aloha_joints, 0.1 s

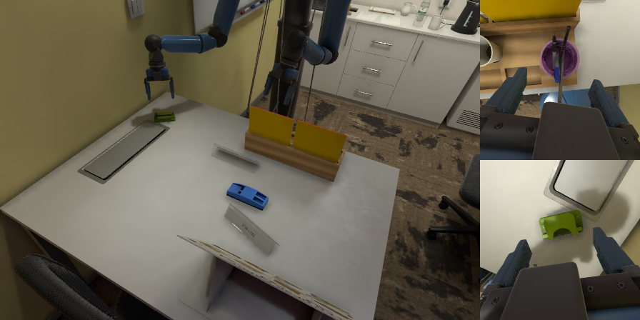R joints 27 15 87 15 -94 -62, 534 -380 432, 24 18 -96, 60 -80 0, 94. L joints -15 -11 133 0 -100 0, 409 127 521, 36 -10 -93, -26 -96 0, 94. Torso joints 726. Base. Camera 1417 462 1144, -66 -32 -68, -46 89 3
[-0.263, -0.191, 2.316, -0.001, -1.740, -0.003, 1.00, 0.471, 0.266, 1.517, 0.270, -1.643, -1.075, 1.00, 0.726, 0.000, 0.000, 0.000]

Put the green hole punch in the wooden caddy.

[-0.264, -0.191, 2.315, -0.001, -1.741, -0.003, 1.00, 0.466, 0.268, 1.499, 0.268, -1.627, -1.078, 1.00, 0.726, 0.000, 0.000, 0.000]
